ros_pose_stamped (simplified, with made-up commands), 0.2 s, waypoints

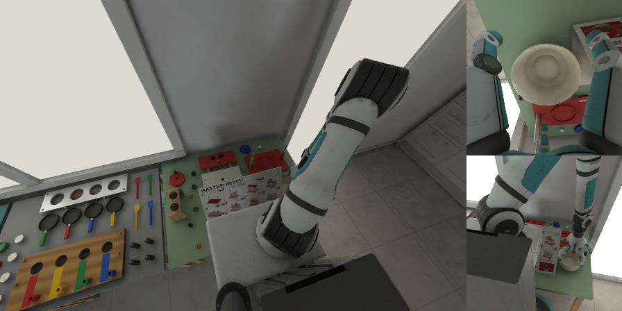R 299 -273 938, -1 0 -100, 88 47 -1, 158, tips 0 -101 140, 96 -31 140, 59 81 140, -59 81 140, -96 -31 140. Base. Camera 10 165 1794, 54 -16 -83, -28 -96 0
pose: {position: {x: 0.2988, y: -0.2728, z: 0.9381}, orientation: {x: -0.516, y: -0.857, z: 0.003, w: 0.002}}
gripper: {position: 0.1581}
thumb: {thumb_x: 0.0000, thumb_y: -0.1006, thumb_z: 0.1401}
index: {index_x: 0.0956, index_y: -0.0310, index_z: 0.1397}
middle: {middle_x: 0.0592, middle_y: 0.0812, middle_z: 0.1400}
ring: {ring_x: -0.0590, ring_y: 0.0814, ring_z: 0.1401}
little: {little_x: -0.0959, little_y: -0.0309, little_z: 0.1397}
base: {forward: 0.0000, left: 0.0000, turn_left: 0.000}

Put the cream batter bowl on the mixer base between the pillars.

pose: {position: {x: 0.3102, y: -0.2694, z: 0.9203}, orientation: {x: -0.488, y: -0.873, z: -0.001, w: 0.001}}
thumb: {thumb_x: 0.0000, thumb_y: -0.1007, thumb_z: 0.1400}
index: {index_x: 0.0957, index_y: -0.0309, index_z: 0.1396}
middle: {middle_x: 0.0595, middle_y: 0.0814, middle_z: 0.1398}
ring: {ring_x: -0.0589, ring_y: 0.0814, ring_z: 0.1402}
little: {little_x: -0.0961, little_y: -0.0309, little_z: 0.1396}
base: {forward: -0.0001, left: 0.0000, turn_left: 0.000}
